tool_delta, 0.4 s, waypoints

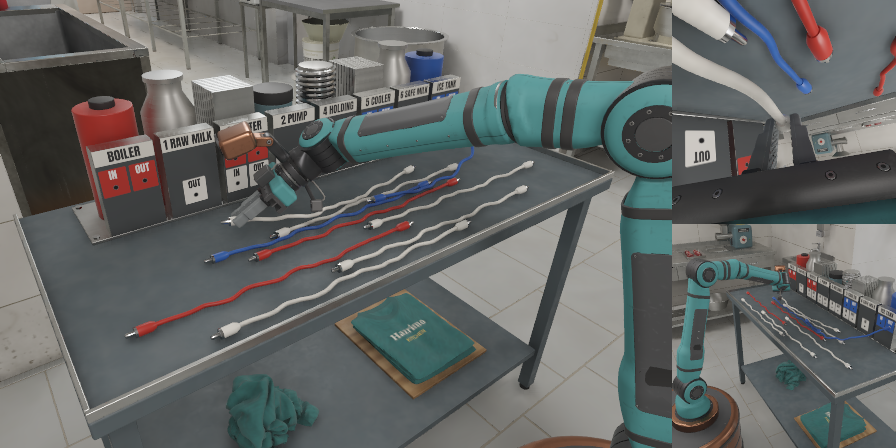R -184 496 857, -76 61 -22, 27 -1 -96, 16. Camera 568, 1 51 86, 100 -2 0

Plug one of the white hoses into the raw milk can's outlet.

R474510527539499529484
